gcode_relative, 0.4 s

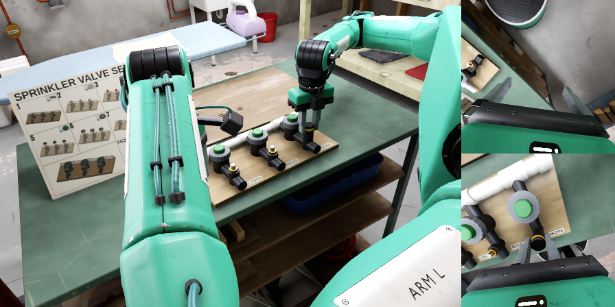R 395 -187 89, 1 1 -100, -74 -68 -1, 30. L 500 286 240, 0 0 -100, 0 100 0, 110. Base. Camera 245 624 629, 35 -71 -61, -92 -38 -8

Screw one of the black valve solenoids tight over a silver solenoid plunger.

T1 G91 G1 X0.3 Y-0.1 Z-0.1 A-0.2 B0.1 C-3.0 S20.7
